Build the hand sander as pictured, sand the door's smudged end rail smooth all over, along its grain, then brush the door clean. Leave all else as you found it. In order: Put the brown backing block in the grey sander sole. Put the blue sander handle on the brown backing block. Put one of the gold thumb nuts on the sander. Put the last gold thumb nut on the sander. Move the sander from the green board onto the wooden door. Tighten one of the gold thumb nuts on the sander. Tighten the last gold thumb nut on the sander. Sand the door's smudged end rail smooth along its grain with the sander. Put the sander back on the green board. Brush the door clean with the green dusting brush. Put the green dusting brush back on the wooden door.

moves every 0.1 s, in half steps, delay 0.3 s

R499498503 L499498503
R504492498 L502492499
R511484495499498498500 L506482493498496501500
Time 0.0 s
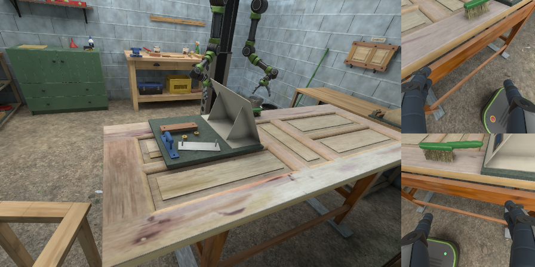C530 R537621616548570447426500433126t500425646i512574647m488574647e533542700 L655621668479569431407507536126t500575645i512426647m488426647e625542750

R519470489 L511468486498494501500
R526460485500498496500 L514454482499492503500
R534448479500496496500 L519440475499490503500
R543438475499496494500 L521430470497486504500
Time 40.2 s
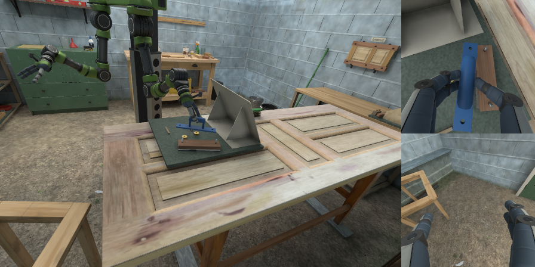C530 R251591528460554426412500548126t500425646i512574647m488574647e313603628 L506604467550587500500500400020t500518644i512480646m488480646e432597543

hold
hold
hold
L501504484502498499500
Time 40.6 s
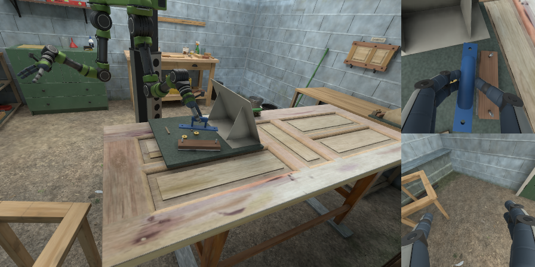C530 R251591528460554426412500548126t500425646i512574647m488574647e313603628 L508604469550586504508500400020t500518644i512480646m488481646e432597543

L502506472
L504508458502498499500
L504510452504498498500
L504508452503498496500
L502508453
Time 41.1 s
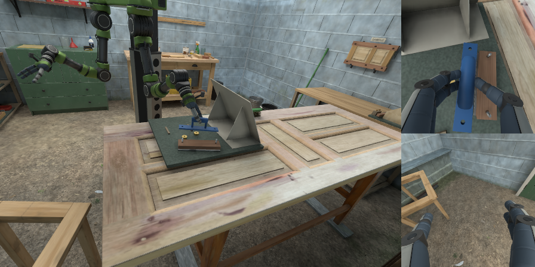C530 R251591528460554426412500548126t500425646i512574647m488574647e313603628 L508605466550586505509500400020t500518644i512480646m488481646e432597542

L504506456501498497500
L503506461501498497500
L503506463501498497500
L502508466
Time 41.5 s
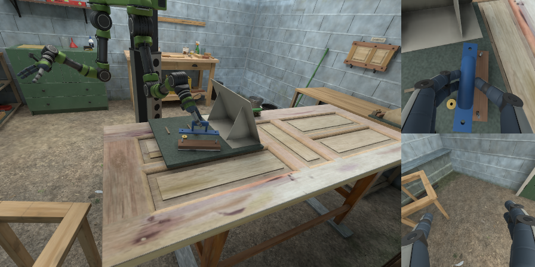C530 R251591528460554426412500548126t500425646i512574647m488574647e313603628 L509606459552585507510501401020t500518644i512480646m488481646e434594537

L501508471501500497500
L502506472i500523490
L501510479
L500512487
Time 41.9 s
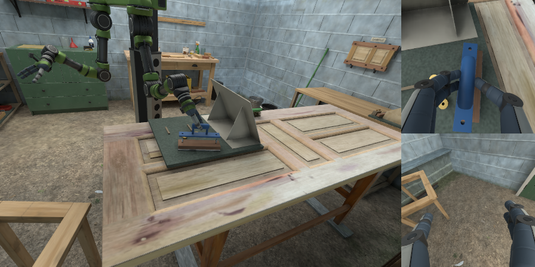C530 R251591528460554426412500548126t500425646i512574647m488574647e313603628 L509606453553585508512502401020t500518644i512480646m488481646e435592532

L500514491
L500514496
L501512497
L501512497
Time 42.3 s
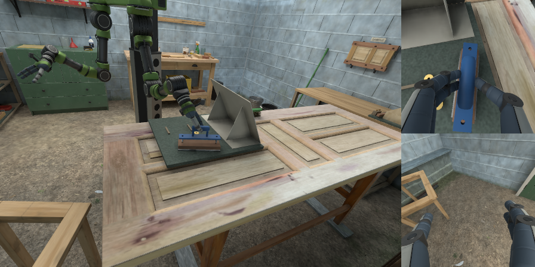C530 R251591528460554426412500548126t500425646i512574647m488574647e313603628 L510608450553584508512502401020t500518644i512480646m488481646e436591530

L501510497
L501512497
L501512497
hold
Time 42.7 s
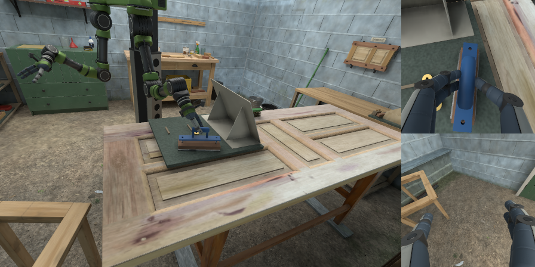C530 R251591528460554426412500548126t500425646i512574647m488574647e313603628 L510609450553584508511502401020t500518644i512480646m488481646e435591531

L499508498502498499500
hold
L498504496
hold
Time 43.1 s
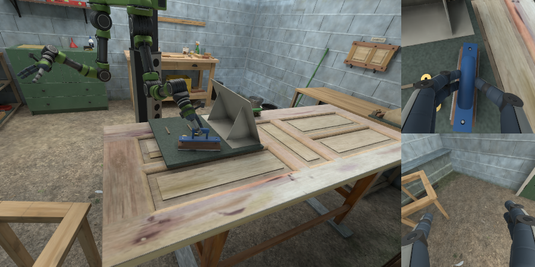C530 R251591528460554426412500548126t500425646i512574647m488574647e313603628 L510611450553584508512502401020t500518644i512480646m488481646e435591531

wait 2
L503506496
L504512498
L502516499
L500516500
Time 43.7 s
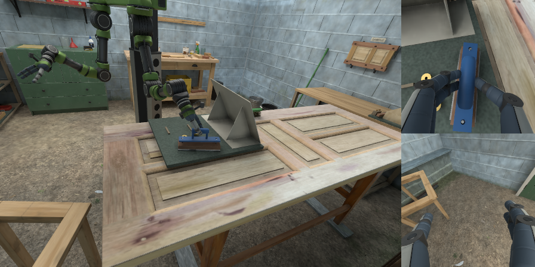C530 R251591528460554426412500548126t500425646i512574647m488574647e313603628 L510611450554584509512503401020t500518644i512480646m488481646e435591531

L497514499
L496512497t500477490
L497510495
hold
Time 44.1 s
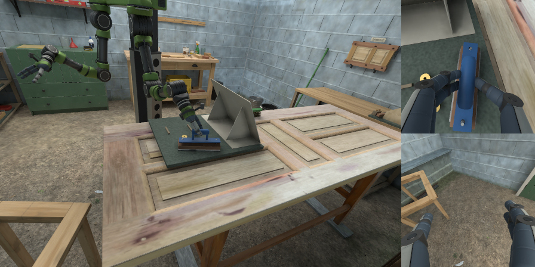C530 R251591528460554426412500548126t500425646i512574647m488574647e313603628 L510613450554584509512503401020t500518644i512480646m488481646e435592531

L502506495
L505504496
L505506496
L504506498
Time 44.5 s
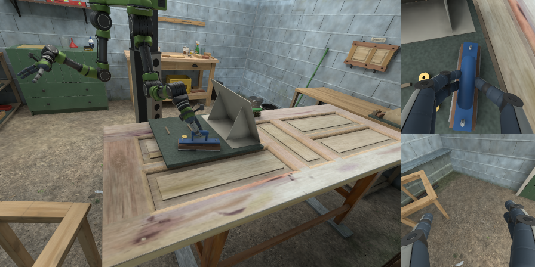C530 R251591528460554426412500548126t500425646i512574647m488574647e313603628 L509614450554584509512503401020t500518644i512481646m488481646e434592532

L502510499
L500512500
L499516498
L499520498501500502500
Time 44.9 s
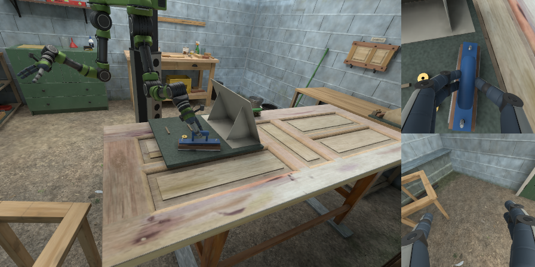C530 R251591528460554426412500548126t500425646i512574647m488574647e313603628 L510614450554584509512503401020t500519644i512481646m488481646e435592531

hold
hold
hold
Lt500488496i500512496m500511496
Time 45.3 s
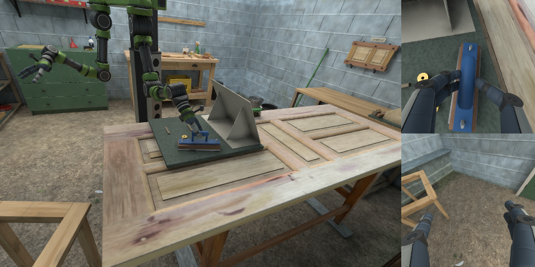C530 R251591528460554426412500548126t500425646i512574647m488574647e313603628 L510616450554584509512503401020t500518644i512481646m488481645e434592532

Lt500499500i500501500m500501500
Lt500502500i500499500m500499500
Lt500503500i500498500m500498500
Lt500503500i500497500m500496500
Lt500508500i500492500m500491500
Lt500509501i500491501m500491501
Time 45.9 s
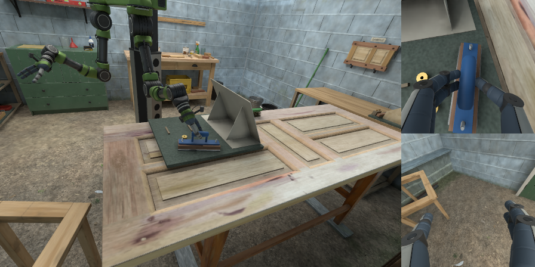C530 R251591528460554426412500548126t500425646i512574647m488574647e313603628 L510617450553584509512503401024t500521644i512479646m488480646e434592532

Lt500508501m500493501
Lt500505501m500496501
hold
L498496496m500498500
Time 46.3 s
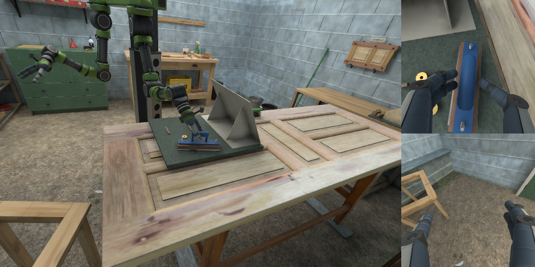C530 R251591528460554426412500548126t500425646i512574647m488574647e313603628 L510617450553584509512503401039t500528645i512471646m488473646e434592532

L496482495
L490466494m500499500
L487454495
L486452502499500503500t500498500i500502500m500502500
L486454513498498505500t500494499i500505499m500505499
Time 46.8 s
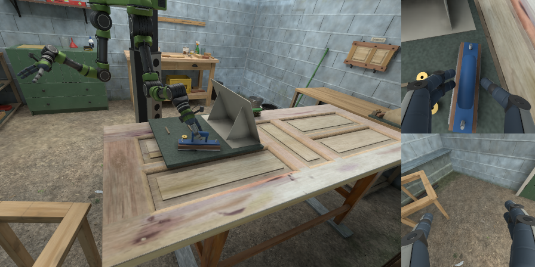C530 R251591528460554426412500548126t500425646i512574647m488574647e313603628 L509616450553584509512503401045t500532645i512469647m488469647e434592532

L490466529498496510500t500498500i500502500m500502500
L494484543496492515500
L501504557496490520500t500502500
L503520567493490523500t500502500
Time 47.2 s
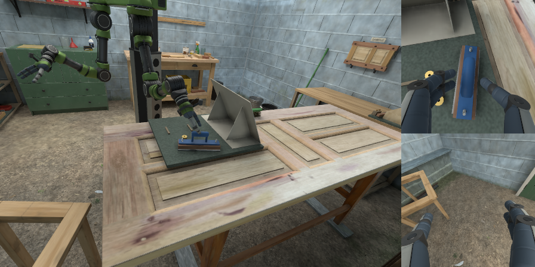C530 R251591528460554426412500548126t500425646i512574647m488574647e313603628 L507607450552585508512502401042t500530645i512470647m488471647e435592531

L506534573494490525500
L506546573495490527500
L505552566495490527500
L504556560496492524500
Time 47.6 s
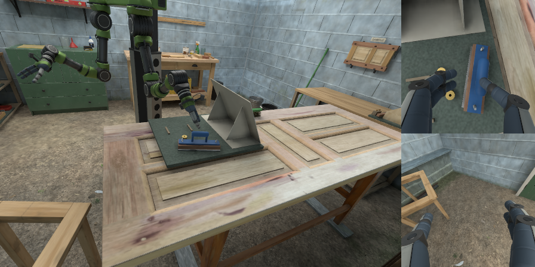C530 R251591528460554426412500548126t500425646i512574647m488574647e313603628 L506606460543590508517500401041t500530645i512471647m488471647e435593535

L503552552497492521500
L503546543497494517500
L501538535496494515500
L501532526496496511500
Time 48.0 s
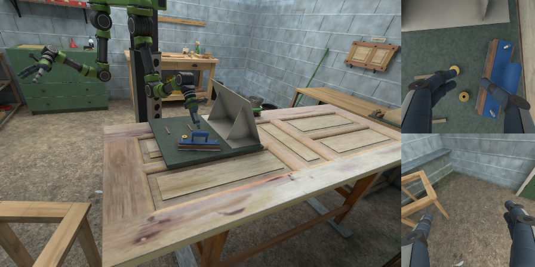C530 R251591528460554426412500548126t500425646i512574647m488574647e313603628 L506614472528596506523500403042t500530645i512471647m488471647e435596543

L501522517499498507500
L502514508
L500506500501500502500
hold
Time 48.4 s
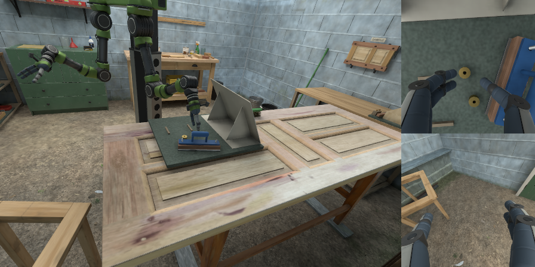C530 R251591528460554426412500548126t500425646i512574647m488574647e313603628 L506620479518598505526500403042t500530645i512471647m488471647e434598548

hold
hold
L503518496
L503532496
L503542496
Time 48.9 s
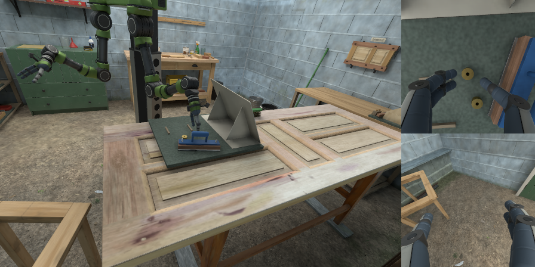C530 R251591528460554426412500548126t500425646i512574647m488574647e313603628 L506622481517598505526500404042t500530645i512471647m488471647e434598549

L503540496
L501536497
L501532497t500498500i500502500m500502500
L499528498t500497499i500503499m500503499
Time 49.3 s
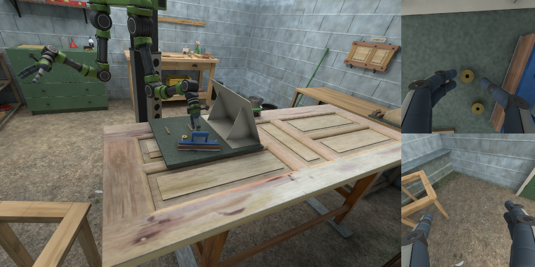C530 R251591528460554426412500548126t500425646i512574647m488574647e313603628 L507627480517598505526500403042t500530645i512471647m488471647e433599549

L501522497t500498500i500501500m500501500
Lt500496499i500504499m500503499
L501508497t500501500i500499500m500499500
Lt500497500i500503500m500503500
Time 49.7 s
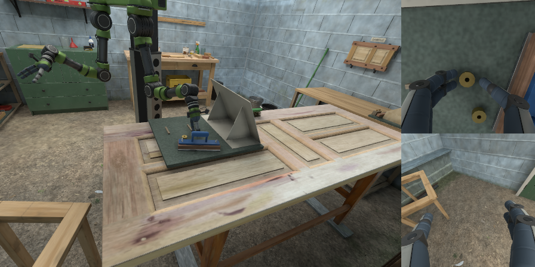C530 R251591528460554426412500548126t500425646i512574647m488574647e313603628 L507631480517598505526500404038t500528645i512473646m488473646e432599550

Lt500493499i500506499m500507499
Lt500487497i500511498m500511498
Lt500486496i500512497m500513498
Lt500488496i500511497m500511498
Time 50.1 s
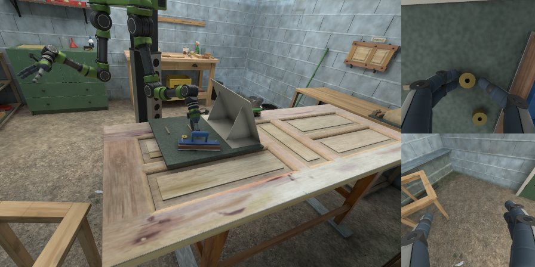C530 R251591528460554426412500548126t500425646i512574647m488574647e313603628 L507632480517598505526500403035t500527645i512475646m488474646e432599551

Lt500489497i500511497
Lt500492498i500510498m500506499
Lt500494499i500508498m500504499
hold
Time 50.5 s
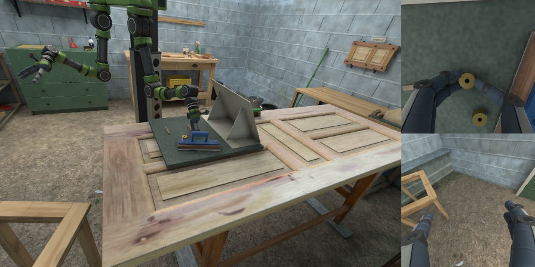C530 R251591528460554426412500548126t500425646i512574647m488574647e313603628 L507632480517598505526500403020t500519643i512480645m488482645e432599551

hold
L501494497t500492498i500509498
L501484497
L500468496
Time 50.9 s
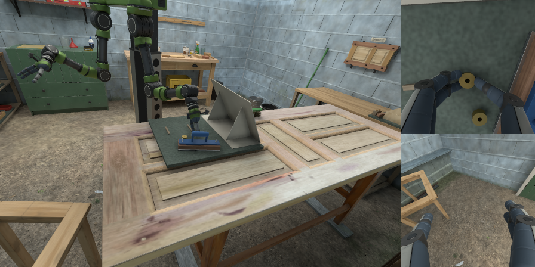C530 R251591528460554426412500548126t500425646i512574647m488574647e313603628 L507632480517598505526500403021t500519644i512481646m488482645e432599551

L502460495
L508452489500498500500
L519450480500496500500
L534452464500492500500t500490497i500510497m500506499
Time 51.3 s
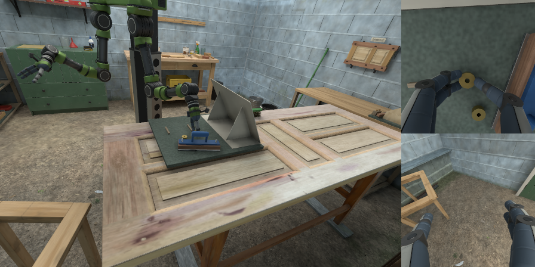C530 R251591528460554426412500548126t500425646i512574647m488574647e313603628 L507629480517598505526500403020t500519644i512480646m488482645e432599550

L544458453501490502500t500489496i500512496m500507498
L551464445501488502500t500488496i500513496m500508498
L553468444500488500500t500487495i500514495m500509497
L550472447500488500500t500492497i500510497m500505499
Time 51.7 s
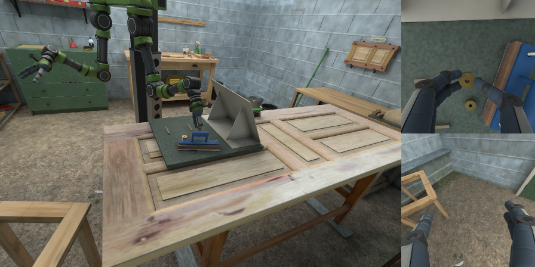C530 R251591528460554426412500548126t500425646i512574647m488574647e313603628 L510620477517598505529500404020t500519644i512480646m488482645e437597546

L546476452500490500500
L540478454500492500500
L537482456501492497500
L532486460501492497500
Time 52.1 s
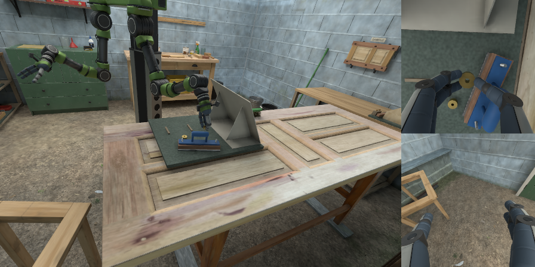C530 R251591528460554426412500548126t500425646i512574647m488574647e313603628 L519614468516599506536500407020t500519644i512481646m488483646e445590537

L526488461
L519492466500496500500
L512494470
L509496473498498501500
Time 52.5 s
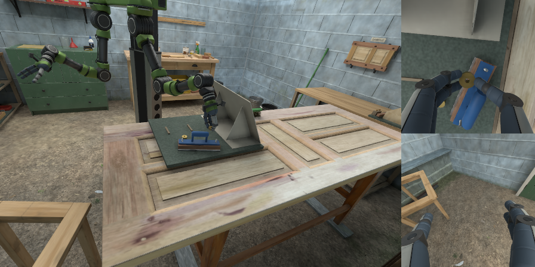C530 R251591528460554426412500548126t500425646i512574647m488574647e313603628 L525611461516598508540501409020t500519644i512481646m488483646e451584530

L505498478
L504500485499498498500
hold
hold
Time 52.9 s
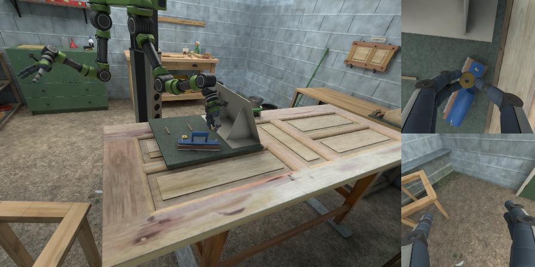C530 R251591528460554426412500548126t500425646i512574647m488574647e313603628 L528609456515599508542501409020t500519644i512481646m488483646e454580526

hold
hold
L505510496
L509518491
L515526489
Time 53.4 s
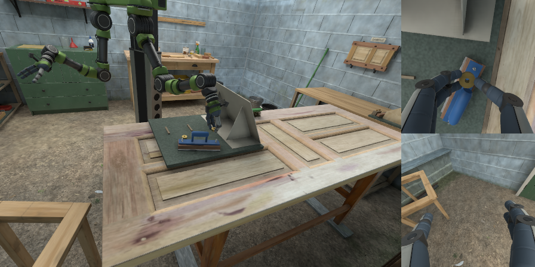C530 R251591528460554426412500548126t500425646i512574647m488574647e313603628 L528609455516598507543500409020t500519644i512481646m488483646e454579525

L516528488499500503500
L515528489
L514526487
L510524489
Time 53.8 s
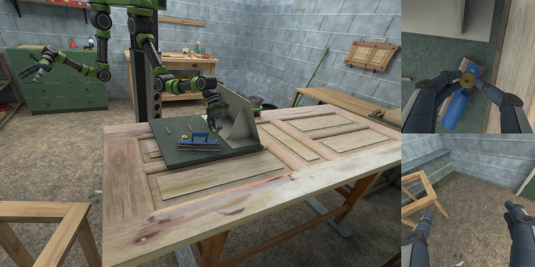C530 R251591528460554426412500548126t500425646i512574647m488574647e313603628 L529612454516598508543500410020t500519644i512481646m488483646e455579525

L510522489
L507520492
L506518493
L503516496
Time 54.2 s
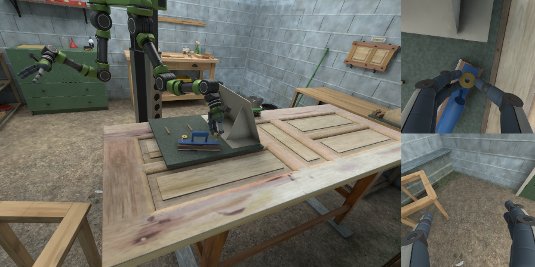C530 R251591528460554426412500548126t500425646i512574647m488574647e313603628 L532616453515599507543500410020t500519644i512481646m488483646e457577524

L503514496
L501512497
L501510497
L501510497
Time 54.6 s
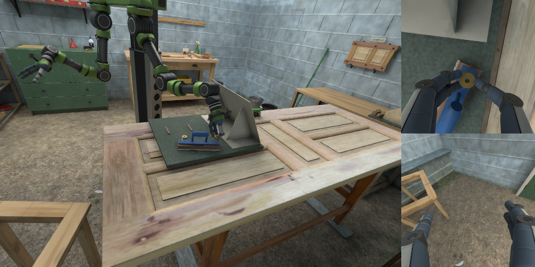C530 R251591528460554426412500548126t500425646i512574647m488574647e313603628 L532618452515599507543500409020t500519644i512481646m488483646e457577524

L501510497
L500510496
L500508496
hold
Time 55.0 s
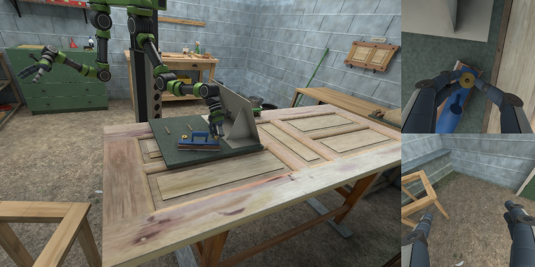C530 R251591528460554426412500548126t500425646i512574647m488574647e313603628 L533620452515599507543500409020t500519644i512481646m488483646e457577524

L501504497
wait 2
L501508497
L501514497
L501516497
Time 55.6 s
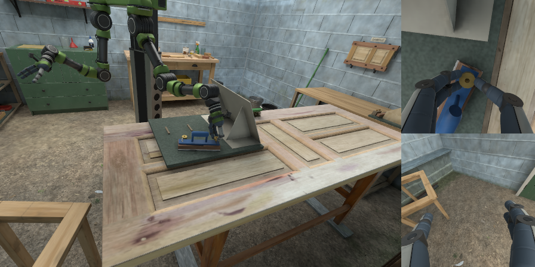C530 R251591528460554426412500548126t500425646i512574647m488574647e313603628 L533620452515599507543500409020t500519644i512481646m488483646e457577524

L501516497500504500500
L499512498500528500500
L499508498500556500500
L500506500500578500500i500511496m500506498
